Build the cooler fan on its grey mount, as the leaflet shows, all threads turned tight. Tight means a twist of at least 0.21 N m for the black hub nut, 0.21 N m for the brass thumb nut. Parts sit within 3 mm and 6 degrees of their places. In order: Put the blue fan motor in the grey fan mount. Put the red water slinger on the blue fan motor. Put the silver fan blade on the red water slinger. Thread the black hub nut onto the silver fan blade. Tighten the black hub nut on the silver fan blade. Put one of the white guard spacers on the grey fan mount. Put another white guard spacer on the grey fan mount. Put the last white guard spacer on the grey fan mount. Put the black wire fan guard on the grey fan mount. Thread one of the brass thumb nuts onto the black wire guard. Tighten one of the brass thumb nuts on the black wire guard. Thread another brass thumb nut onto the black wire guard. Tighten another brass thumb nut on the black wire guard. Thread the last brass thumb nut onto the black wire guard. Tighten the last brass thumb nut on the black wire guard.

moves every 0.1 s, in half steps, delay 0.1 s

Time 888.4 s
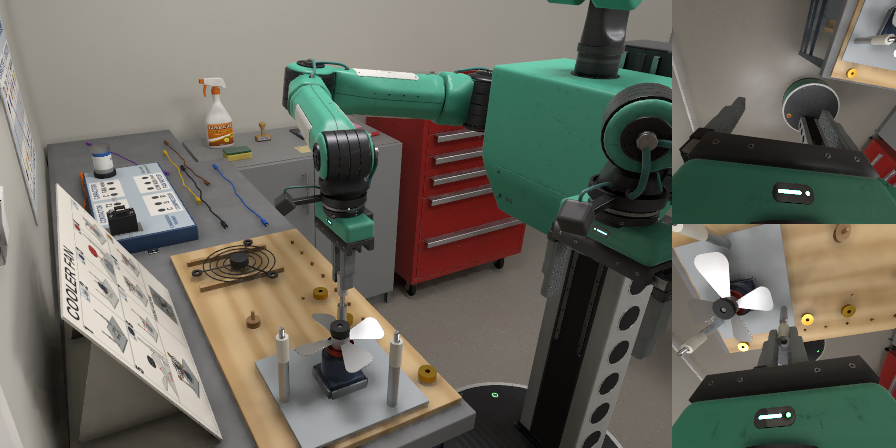C527 R507621430501600500454501589017e489560522 L573592368501600500455500589110e658558335

R501510503
R501508503
R501508503
R501508503
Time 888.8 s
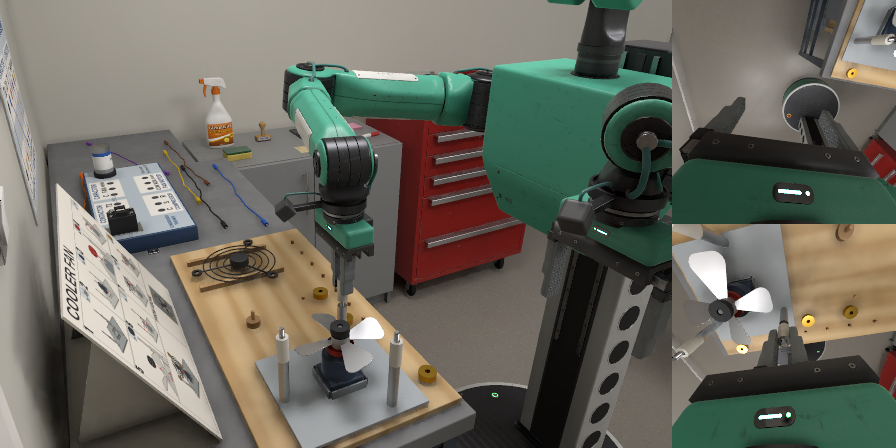C527 R507623430501600500454501589017e489561522 L573592368501600500455500589110e658558335

R501510503
R501510503
R501510503
R501506503
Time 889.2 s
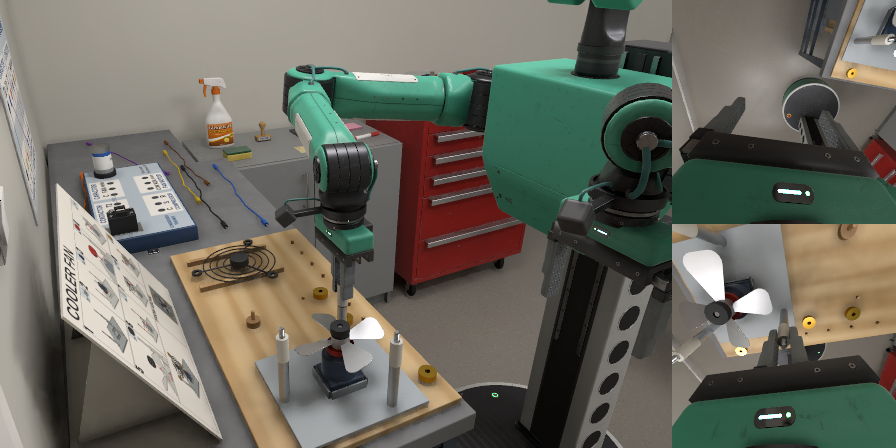C527 R507625430501600500454501589017e489563522 L573592368501600500455500589110e658558335

hold
hold
R501502503500500500515
hold
hold
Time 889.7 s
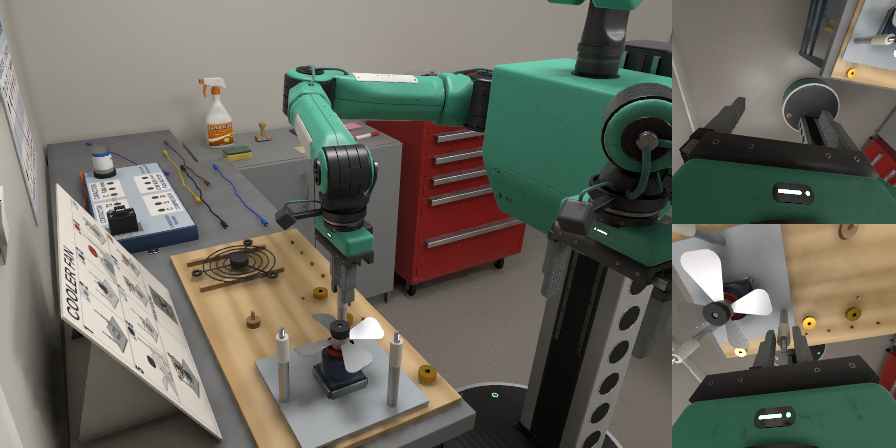C527 R507626430501600500454500589032e489563522 L573592368501600500455500589110e658558335

hold
R500486504
R500468504
R496444509
